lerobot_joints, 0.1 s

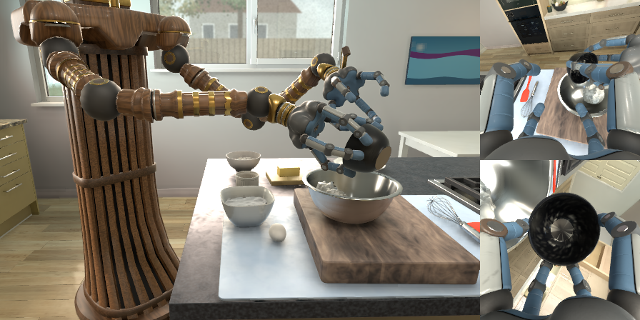R joints 11 74 -82 66 7 -47 91, 1063 68 256, 94 16 -30, 34 -29 90, 84, tips 0 -79 178, 95 5 180, -1 24 186, -22 -3 185. L joints 30 51 -30 84 52 -66 105, 986 248 321, 78 -47 -42, -22 -83 52, 109, tips 0 65 179, 64 0 179, 0 -64 179, -65 0 179. Torso joints 410. Camera 1385 -636 435, -68 68 -28, 71 71 0
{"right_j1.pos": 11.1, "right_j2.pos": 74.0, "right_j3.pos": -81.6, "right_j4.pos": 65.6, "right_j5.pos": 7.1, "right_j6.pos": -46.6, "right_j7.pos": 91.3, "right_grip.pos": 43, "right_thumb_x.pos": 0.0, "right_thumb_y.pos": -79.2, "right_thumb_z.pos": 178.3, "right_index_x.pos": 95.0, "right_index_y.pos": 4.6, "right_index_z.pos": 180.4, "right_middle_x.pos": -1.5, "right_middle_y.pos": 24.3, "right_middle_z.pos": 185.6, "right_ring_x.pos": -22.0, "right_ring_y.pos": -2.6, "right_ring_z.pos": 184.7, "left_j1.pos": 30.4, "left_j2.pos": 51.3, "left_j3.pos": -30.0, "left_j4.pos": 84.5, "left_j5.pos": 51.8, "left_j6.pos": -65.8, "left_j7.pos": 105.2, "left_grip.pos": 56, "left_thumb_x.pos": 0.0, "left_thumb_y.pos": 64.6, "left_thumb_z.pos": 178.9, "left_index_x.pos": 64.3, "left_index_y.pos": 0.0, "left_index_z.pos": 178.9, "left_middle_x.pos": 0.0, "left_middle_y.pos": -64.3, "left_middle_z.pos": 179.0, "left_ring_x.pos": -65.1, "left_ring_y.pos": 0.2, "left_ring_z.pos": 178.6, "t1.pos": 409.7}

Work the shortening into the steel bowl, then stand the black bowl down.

{"right_j1.pos": 10.5, "right_j2.pos": 74.2, "right_j3.pos": -78.2, "right_j4.pos": 66.8, "right_j5.pos": 10.3, "right_j6.pos": -53.1, "right_j7.pos": 93.6, "right_grip.pos": 35, "right_thumb_x.pos": 0.0, "right_thumb_y.pos": -66.2, "right_thumb_z.pos": 178.5, "right_index_x.pos": 81.8, "right_index_y.pos": 1.2, "right_index_z.pos": 182.6, "right_middle_x.pos": -0.5, "right_middle_y.pos": 14.4, "right_middle_z.pos": 181.6, "right_ring_x.pos": -10.9, "right_ring_y.pos": -4.7, "right_ring_z.pos": 180.1, "left_j1.pos": 32.6, "left_j2.pos": 54.7, "left_j3.pos": -30.2, "left_j4.pos": 82.5, "left_j5.pos": 55.6, "left_j6.pos": -74.9, "left_j7.pos": 106.0, "left_grip.pos": 56, "left_thumb_x.pos": 0.0, "left_thumb_y.pos": 64.6, "left_thumb_z.pos": 178.9, "left_index_x.pos": 64.6, "left_index_y.pos": 0.0, "left_index_z.pos": 179.0, "left_middle_x.pos": 0.0, "left_middle_y.pos": -65.5, "left_middle_z.pos": 178.9, "left_ring_x.pos": -64.8, "left_ring_y.pos": 0.1, "left_ring_z.pos": 178.5, "t1.pos": 409.4}
